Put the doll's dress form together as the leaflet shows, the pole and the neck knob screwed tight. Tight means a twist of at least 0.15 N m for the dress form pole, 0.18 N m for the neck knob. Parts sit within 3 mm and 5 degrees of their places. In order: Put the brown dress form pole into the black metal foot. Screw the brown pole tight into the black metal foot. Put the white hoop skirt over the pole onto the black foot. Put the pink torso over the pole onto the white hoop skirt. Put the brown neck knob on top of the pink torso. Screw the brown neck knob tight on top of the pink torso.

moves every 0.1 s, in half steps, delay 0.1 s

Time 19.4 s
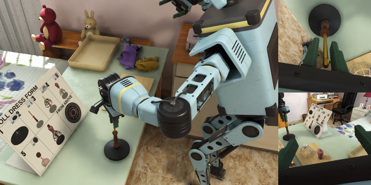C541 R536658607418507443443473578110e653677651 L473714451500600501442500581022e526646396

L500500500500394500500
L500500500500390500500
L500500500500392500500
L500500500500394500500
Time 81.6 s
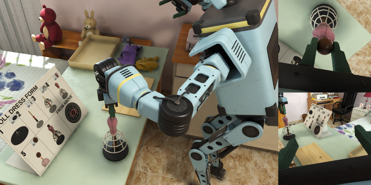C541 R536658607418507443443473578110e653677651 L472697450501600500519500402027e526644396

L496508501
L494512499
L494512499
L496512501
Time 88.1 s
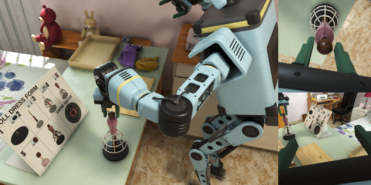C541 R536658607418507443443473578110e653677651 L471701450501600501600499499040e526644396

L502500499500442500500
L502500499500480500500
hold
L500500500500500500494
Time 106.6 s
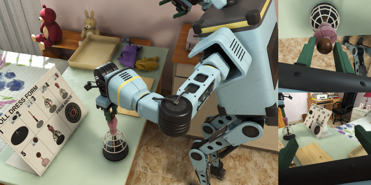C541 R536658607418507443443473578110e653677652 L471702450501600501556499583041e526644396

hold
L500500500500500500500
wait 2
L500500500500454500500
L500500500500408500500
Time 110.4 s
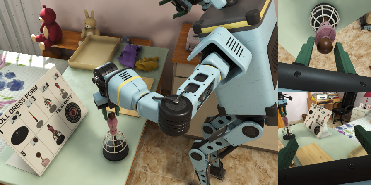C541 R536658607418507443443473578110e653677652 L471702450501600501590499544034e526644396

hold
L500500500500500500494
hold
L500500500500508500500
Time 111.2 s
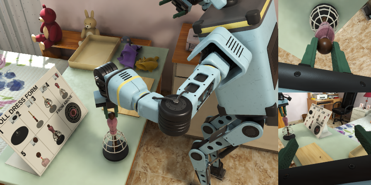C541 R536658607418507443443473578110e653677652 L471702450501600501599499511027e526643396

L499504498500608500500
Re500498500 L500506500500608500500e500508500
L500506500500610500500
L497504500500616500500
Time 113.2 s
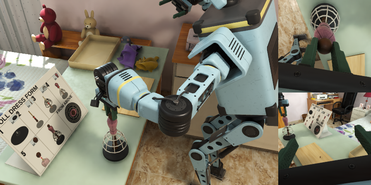C541 R536658607418507443443473578110e653676652 L471702450501600500436500577027e526644396

L500504500500608500500
L500504500500608500500
L500504500500608500500
L500504500500602500514
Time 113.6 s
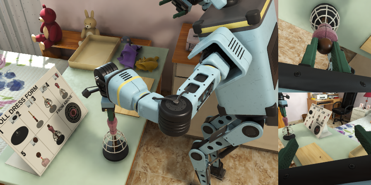C541 R536658607418507443443473578110e653676652 L471702450501600500514500599027e526644396

L500504500500562500513
L500502500500522500500
hold
L500500500
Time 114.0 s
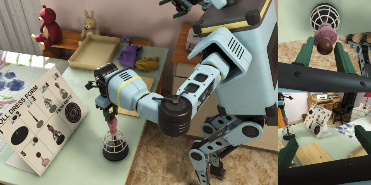C541 R535658607418507443443473578110e653676652 L471702450501600500559499581040e526644396

hold
hold
L500500500500456500500
L500500500500414500500
L500500500500402500500
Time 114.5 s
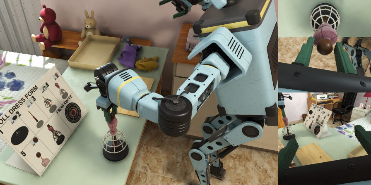C541 R536658607418507443443473578110e653676652 L471702450501600500539499592040e526644396

L500500500500400500500
L500500500500400500500
L500498500500400500500
L500498500500398500500
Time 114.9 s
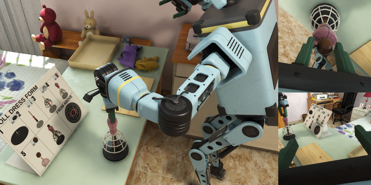C541 R536658607418507443443473578110e653676652 L471702450501600501465500594040e526644396

L500500500500400500500
L500500500500400500500
L500500500500398500500
L498500501500400500500
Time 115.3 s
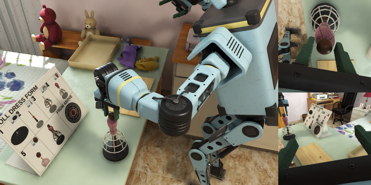C541 R536658607418507443443473578110e653676652 L471702450501600501409500542040e526644396

L498500501500400500500
L500500500500400500500
L500498500500400500500
L500498500500400500500
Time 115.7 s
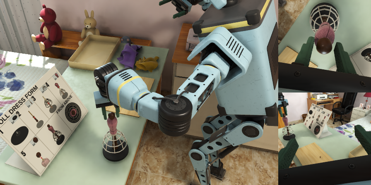C541 R535658607418507443443473578110e653676652 L471702450500600501406501467040e526644396

L500500500500400500500
L500500500500400500500
L500500500502406499500
L500500500502444499500
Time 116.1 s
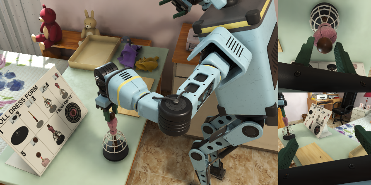C541 R536658607418507443443473578110e653676652 L471702450500600501454501411040e526644396

L500500500500482500500
hold
L500500500500500500494
hold
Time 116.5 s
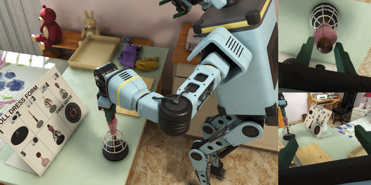C541 R536658607418507443443473578110e653676652 L471702450501600501469501405040e526643396

L500500500500500500494
hold
L500500500500500500494
hold
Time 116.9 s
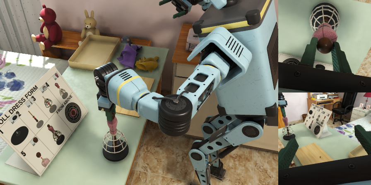C541 R536658607418507443443473578110e653676652 L471702450501600501470501405028e526643396

L500500500500508500500
L500502500500544500500
L500502500500580500494
L500504500500598500500
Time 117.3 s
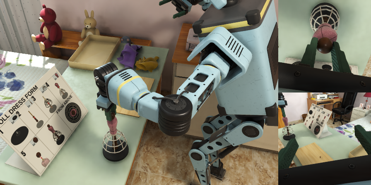C541 R536658607418507443443473578110e653676652 L471702450501600501449501414027e526643396

L500504500500600500500
L500504500500600500500
L499504498500600500500
L499504498500602500500
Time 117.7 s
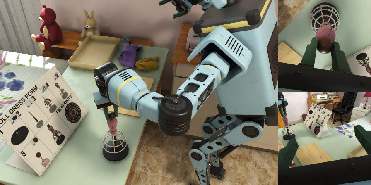C541 R536658607418507443443473578110e653676652 L471702450501600501404501473027e526644396

L499504498500600500500
L499504498500600500500
L499504498500600500500
L499504498501602502500
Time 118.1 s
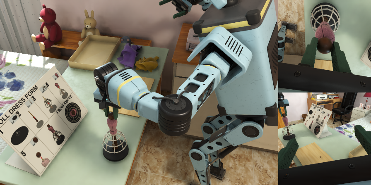C541 R536658607418507443443473578110e653676652 L471702450501600501412501547027e526644396

L497504500501602502500
L498504501500602500500
L497504500500602500500
L497504500501602502500
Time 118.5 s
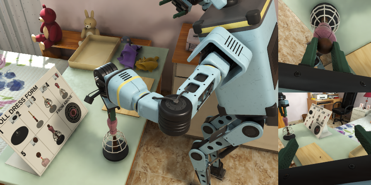C541 R536658607418507443443473578110e653676652 L471702450501600501461500592027e526644396

L500504500501602502500
L501502502500602500500
L500502500500594500500
L500502500500560500500
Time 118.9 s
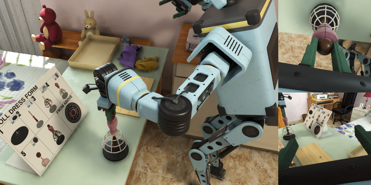C541 R536658607418507443443473578110e653676652 L471702450501600501543499590027e526644396

hold
L500500500500504500500
hold
L500500500500502500515
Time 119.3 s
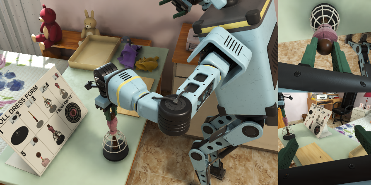C541 R536658607418507443443473578110e653676652 L471702450501600501558499581027e526644396

L500500500500502500512
hold
hold
L500498500500500500530
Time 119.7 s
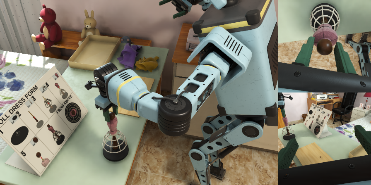C541 R536658607418507443443473578110e653676652 L471702450501600500559499581039e526644396

L500488500
L500474500501500502500
L502458499499500506500
L504442499497498513500
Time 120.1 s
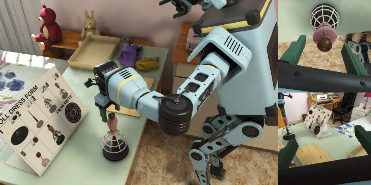C541 R535658607418507443443473578110e653676652 L471698450500600501559499581069e526643396

L508436501496498521500
L511438501494500528500
L511440501495500532500
L510442502495500535500
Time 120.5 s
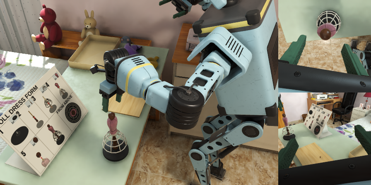C541 R536658607418507443443473578110e653676652 L473685451482598497557513581069e531633394

L510450502495500532500
L508460501496500527500
L506472501498500520500
L504484499499500511500
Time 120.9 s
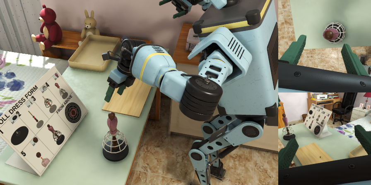C541 R536658607418507443443473578110e653676652 L475675451461592494553528580069e541623392

L502492499
L500498500
hold
hold
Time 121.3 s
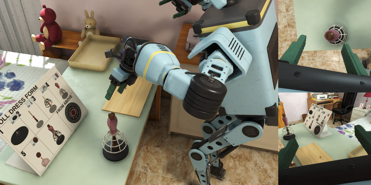C541 R536658607418507443443473578110e653676652 L475673451458590494552530580069e543621391

hold
hold
hold
hold
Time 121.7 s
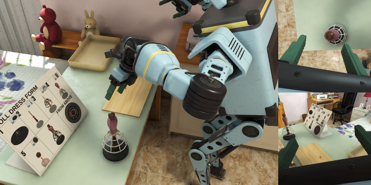C541 R536658607418507443443473578110e653676652 L475673451458590494552530580069e543621391

hold
hold
hold
hold
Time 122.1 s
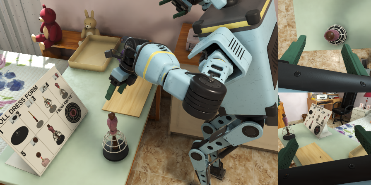C541 R536658607418507443443473578110e653676652 L475673451458590494552530580069e543621391

done
